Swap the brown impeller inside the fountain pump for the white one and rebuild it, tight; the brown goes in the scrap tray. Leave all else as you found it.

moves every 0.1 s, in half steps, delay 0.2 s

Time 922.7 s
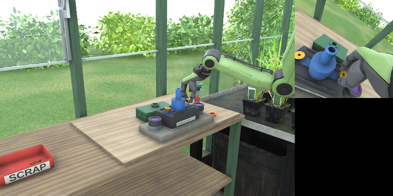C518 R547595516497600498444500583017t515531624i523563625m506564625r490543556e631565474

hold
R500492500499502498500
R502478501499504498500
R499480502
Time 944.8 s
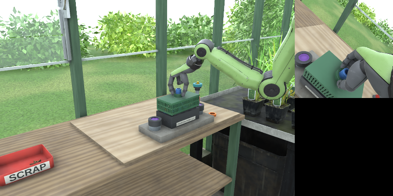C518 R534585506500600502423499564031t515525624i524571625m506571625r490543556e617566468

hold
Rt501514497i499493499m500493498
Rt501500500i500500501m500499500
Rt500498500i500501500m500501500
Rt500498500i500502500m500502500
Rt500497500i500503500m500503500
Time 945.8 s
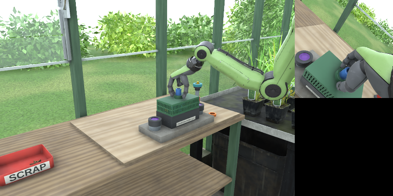C518 R534585506500600502423499564041t515520624i524576626m506576625r490543556e617566468

Rm500499500r500498508
Rm500500501
Rr500500504
hold
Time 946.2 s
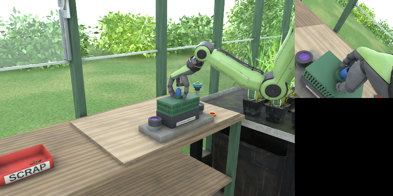C518 R534585506500600502423499564043t515518624i524575626m506575625r490540564e617566468

R500488500
R500466500500502500500
R505452504500506500500
R516450511500510500500
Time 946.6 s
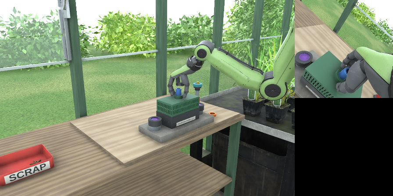C518 R534582506500600502424499565043t515518624i524575626m506575626r490540566e616566468

R533466522500518500500t500499500i500501500m500501500
R552490535498528499500
R564510545498536499500m500501500
R566518545498536499500
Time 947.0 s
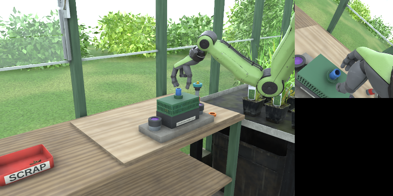C518 R541575510500600502433499574044t515517624i524576626m506576626r490540566e619564474

R566526545500536500500
R564532545500536500500
R566540545500536500500
R568550546500536500500
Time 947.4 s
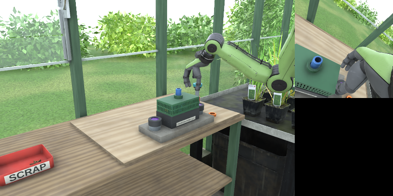C518 R554580519500600501455499589044t515517624i524576626m506576626r490540566e632562481

R566562545500532500500
R565572543500528500500
R561576542500524500500
R560576539500522500500
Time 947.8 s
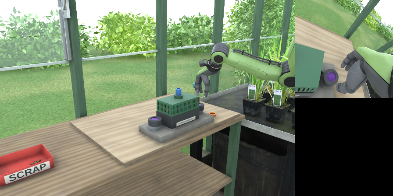C518 R568593529500600500477500597044t515517624i524576626m506577626r490540566e645559485

R554568536500518500500
R545556531500512500500
R530536521500508500500
R514516510
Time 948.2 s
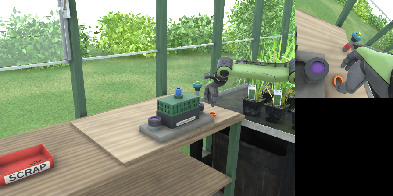C518 R579608536500600500490500600045t515517624i524576626m506577626r490540566e652556486

hold
R500498500
hold
R501506498500496500500
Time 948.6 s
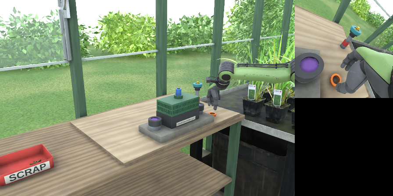C518 R581610538500600500492500600045t515517624i524576626m506577626r490540566e653556486

R501518498500490500500
R499528498500486500500
R499530498499486502500
R499530498500486500500
R501526498500488500500
